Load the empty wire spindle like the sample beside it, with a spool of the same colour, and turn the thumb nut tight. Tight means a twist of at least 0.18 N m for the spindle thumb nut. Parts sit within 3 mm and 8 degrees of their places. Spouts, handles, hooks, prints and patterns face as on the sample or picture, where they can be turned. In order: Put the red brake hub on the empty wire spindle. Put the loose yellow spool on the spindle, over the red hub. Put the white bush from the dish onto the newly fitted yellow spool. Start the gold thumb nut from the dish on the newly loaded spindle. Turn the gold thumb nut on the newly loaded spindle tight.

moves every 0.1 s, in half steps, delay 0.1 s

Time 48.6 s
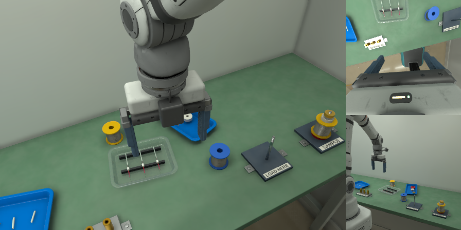C543 R492589325500600500597500526110e536480260

hold
B504500500
B513500500
B524500500
B531500500
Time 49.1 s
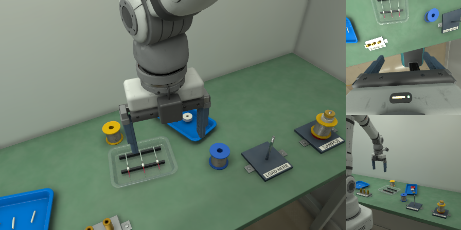C543 R491588329500600500597500526110e535480265

B530500500
B521500500
B510500500
hold
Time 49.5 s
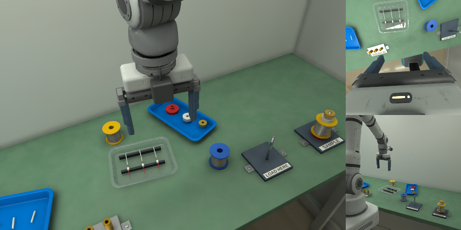C543 R488589338500600499597500526110e533480273

hold
hold
hold
hold
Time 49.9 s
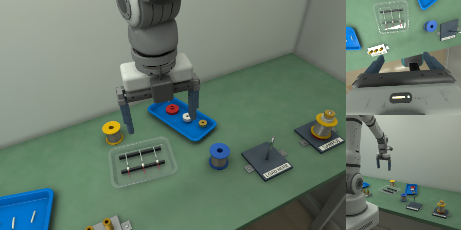C543 R488589338500600500597500526110e533480273

R500506513500500500460
R501512532500500500460
R502526562500500500460
R504534585500500500460
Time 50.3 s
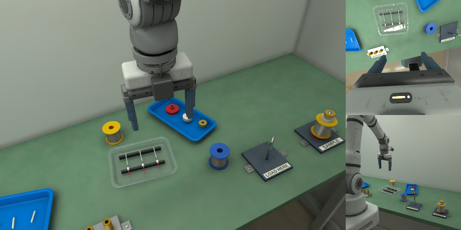C543 R489591344500600500597500526088e530482279

R503544603500500500460
R502546609502500501460
R504546610502500501460
R504544610502500501464
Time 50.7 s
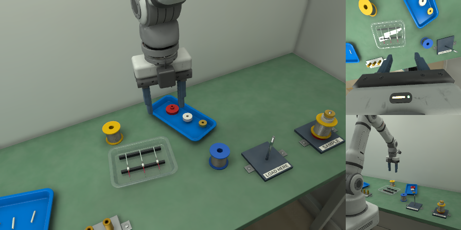C543 R489599363500600499597500526057e526488292

R503546612
R503546612
R503546612
R502546609
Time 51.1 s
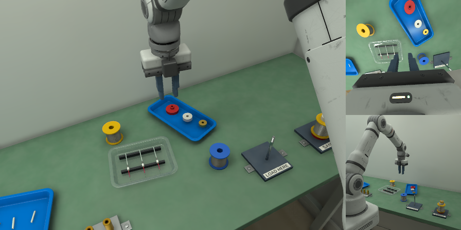C543 R490608385500600499597501526025e522500310

R502550609
R502554605
R503568594
R503582582
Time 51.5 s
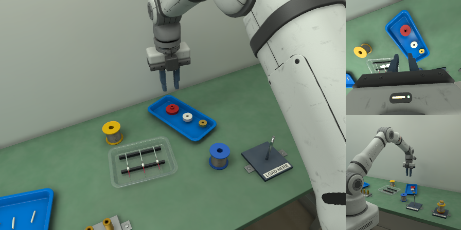C543 R490621409500600499597501526025e520523330

R500594561
R500594540
R499574520
R501550507
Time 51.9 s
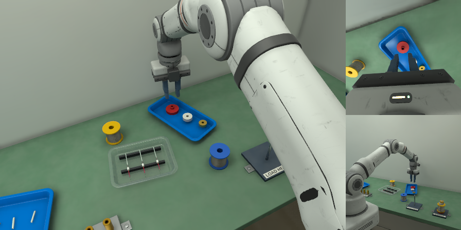C543 R490637418500600499597500526025e519538338

R499524502
R500510500
hold
hold
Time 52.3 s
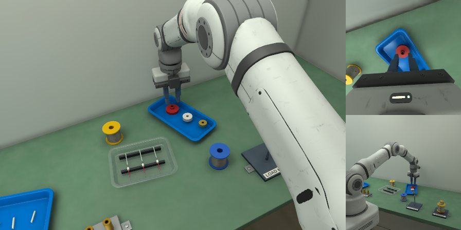C543 R490642418500600500597500526025e518543339

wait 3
R498508499
R497516501
R496526500
R497526501
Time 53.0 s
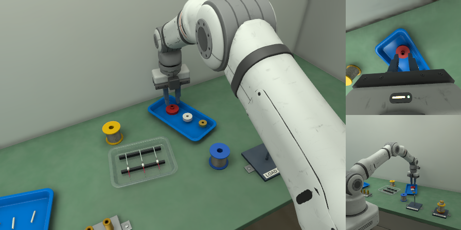C543 R490645418500600500597500526025e518545340

R498524499
R500518500
R500512500
hold
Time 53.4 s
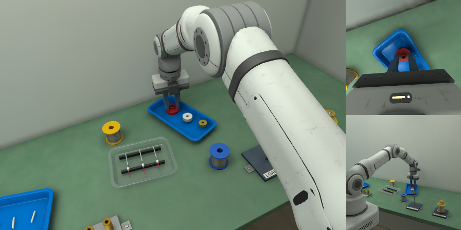C543 R490649418500600500597500526025e518547341

hold
R501498498500500500483
hold
hold
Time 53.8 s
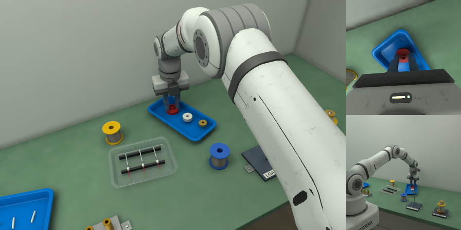C543 R490649418500600500597500526025e518548341

hold
hold
hold
R500496500
R500484500
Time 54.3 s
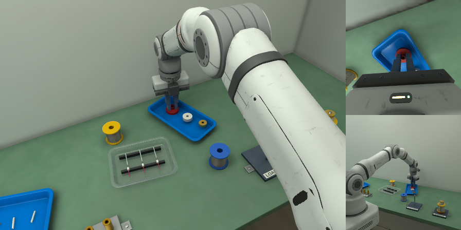C543 R490649418500600500597500526013e518548341

R501466498
R509436491
R521416481
R544414462
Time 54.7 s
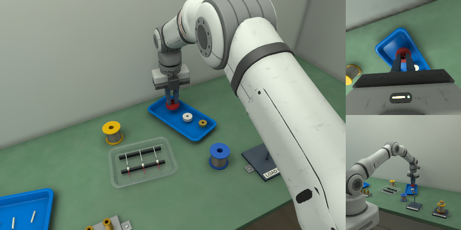C543 R491638417500600500597500526013e519538338

R566430442
R581448429
R588462426
R588474424
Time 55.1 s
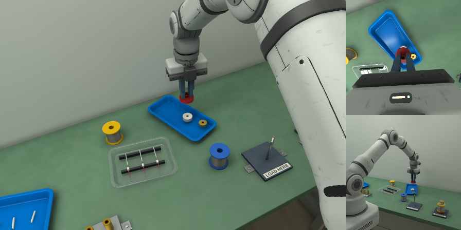C543 R504627406499600500597501526013e525522331

R589478422
R590478420
R589478422
R591478423
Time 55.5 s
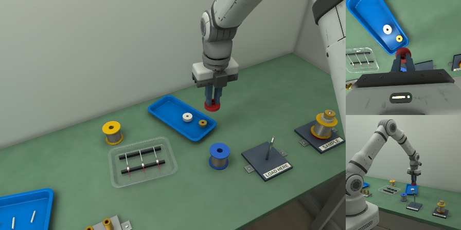C543 R525622388499600500597501526013e537503318

R591478423
R589478422
R588480424
R588486426
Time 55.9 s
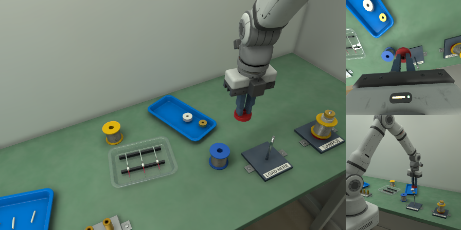C543 R543618373499600500597501526013e546493307

R580494431
R558506449
R533514470
R514516489
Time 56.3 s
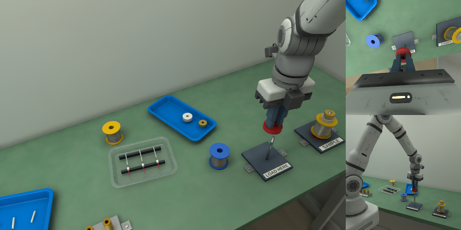C543 R555618362499600500597501526013e552490301

R505512498
R500508500
R500506500
hold
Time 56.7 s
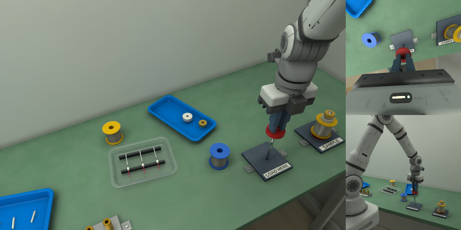C543 R556621362500600500597500526013e552490302

hold
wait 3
R500510500
R498520499
R498524499
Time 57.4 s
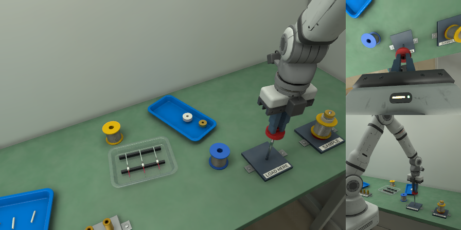C543 R556622362499600500597501526013e552491303

R500520500
R501514498
R500508500
hold
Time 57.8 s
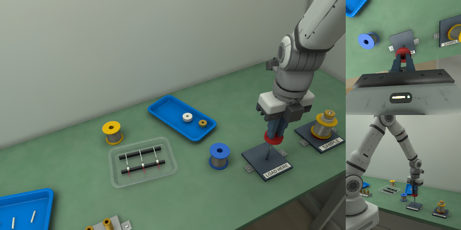C543 R556626361500600500597500526013e553493305

hold
hold
R500510500
R500524500
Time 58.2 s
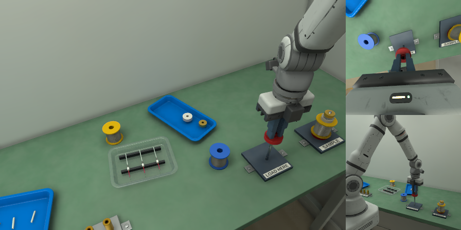C543 R556626362499600500597501526013e553493305

R500546500
R500560500
R500568500
R500568500
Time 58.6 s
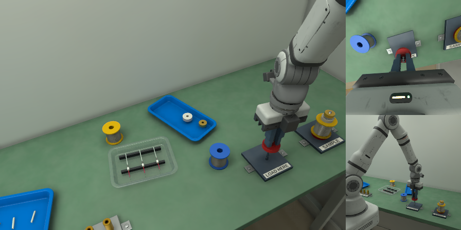C543 R556637362500600500597501526013e553499314

R500558500
R500544500
R500528500
R500520500
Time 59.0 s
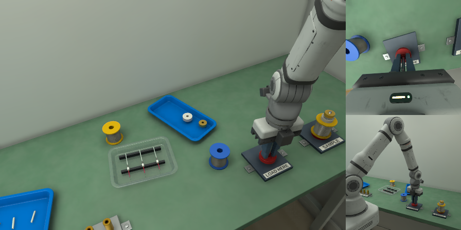C543 R556647362499600500597501526013e554505320

hold
R500506500
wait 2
R500506500500500500510
R500506500500500500509
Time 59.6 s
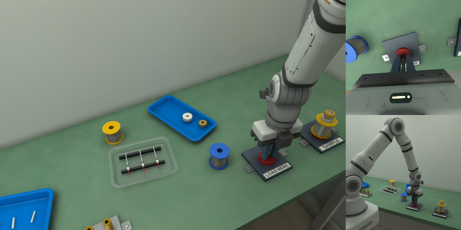C543 R556647362500600500597500526013e554505321

hold
hold
R502496501
R502482501
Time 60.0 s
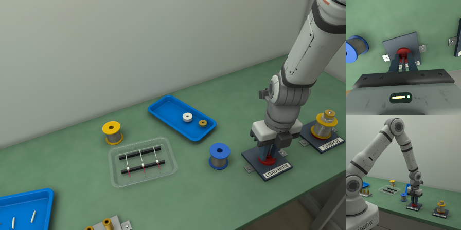C543 R556648361500600500597500526022e554505321

R500454500
R499422497
R498406499
R500406500
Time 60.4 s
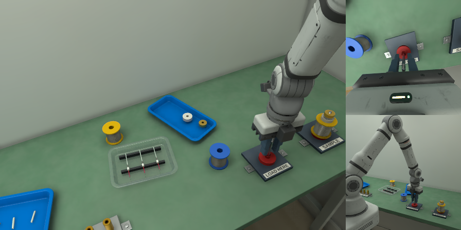C543 R556639362500600500597500526022e553500315

R479424505
R449446512
R416470520500500500540
R397486526500500500540
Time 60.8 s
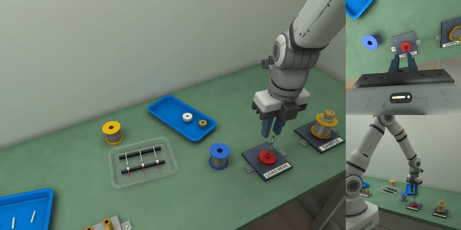C543 R549623363500600500597500526022e548492304

R387496527500500500540
R384502528500500500540
R384506528500500500532
R387508527
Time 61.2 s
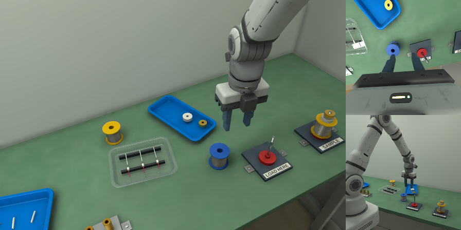C543 R527622369500600500597499526053e537495308

R386506529
R385506527
R385506527
R385506527
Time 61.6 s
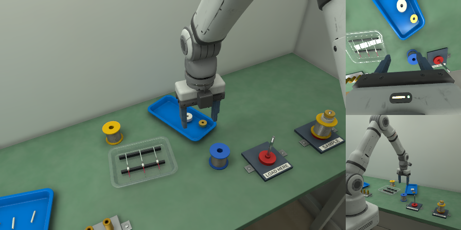C543 R506623373501600500597499526072e528499311

R386506529
R386508529
R387508527
R387506527
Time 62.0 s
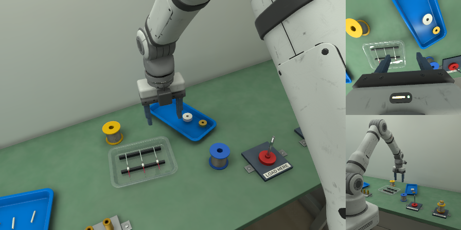C543 R483625379501600500597499526072e516507315

R387508527
R387512527
R391522525
R400534523
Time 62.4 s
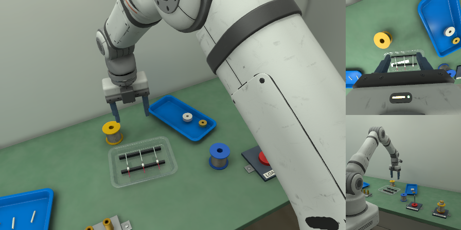C543 R457627385501600500597499526072e500523320

R424540517
R456538511
R482526504
R496514503
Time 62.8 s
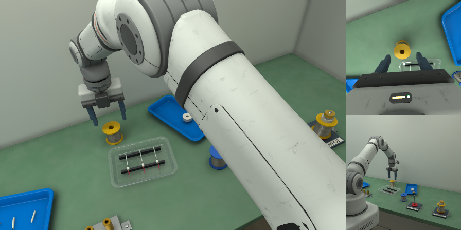C543 R444634388501600500597499526072e494533322

hold
R502502501
hold
hold
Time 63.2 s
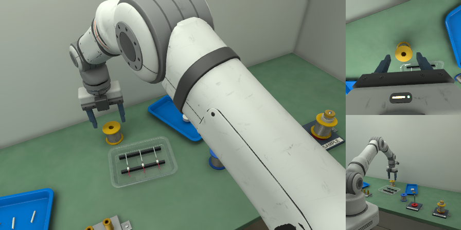C543 R443636389500600500597500526072e494535323

hold
hold
R501510498
R502520496
R502528496
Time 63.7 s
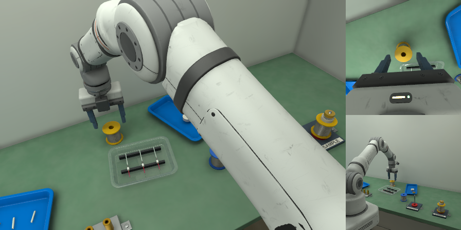C543 R444637388500600500597500526072e494535323

R500526500
R500526500
R500522500
hold
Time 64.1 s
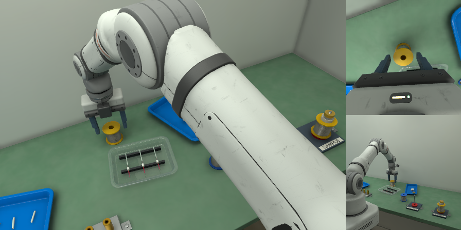C543 R444643388500600500597500526072e493538324

hold
R500498500
R500500500499500502477
hold
